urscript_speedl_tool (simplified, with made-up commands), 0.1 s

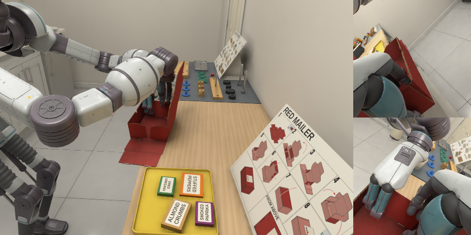R -45 488 1068, -1 100 -1, 15 1 99, 30, tips 21 33 153, 30 83 155, 6 83 154. L -111 569 1135, 13 98 -12, 21 10 97, 27, tips 20 -37 153, 30 -84 154, 5 -84 154. Base. Camera 1460, 1 47 88, 100 -3 0

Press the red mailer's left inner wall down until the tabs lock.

right: speedl(in_tool([0.001, 0.107, -0.001, 0.00, 0.00, 0.00]), a=5)
right: rq_move(190)
right: set_thumb([0.000, 0.000, 0.000])
right: set_index([0.000, 0.000, 0.000])
right: set_middle([0.000, 0.000, 0.000])
left: speedl(in_tool([0.000, 0.000, 0.000, 0.00, 0.00, 0.00]), a=5)
left: rq_move(201)
left: set_thumb([0.000, 0.000, 0.000])
left: set_index([0.000, 0.000, 0.000])
left: set_middle([0.000, 0.000, 0.000])
set_base([0.000, 0.000, 0.00])
